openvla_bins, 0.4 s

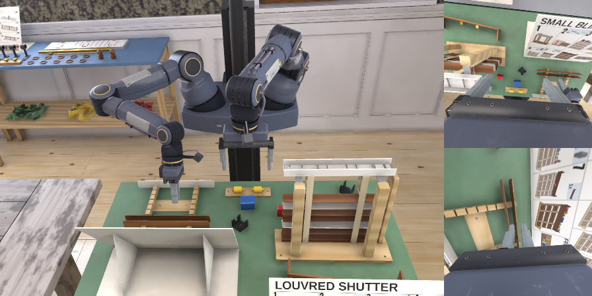R -154 167 1298, 4 96 27, -9 28 -96, 14. L 67 45 1051, 7 80 59, -100 2 10, 110. Base. Camera 1019, -7 -80 -59

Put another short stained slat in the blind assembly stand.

56 142 143 174 127 124 32 128 128 128 128 128 128 255 128 128 128
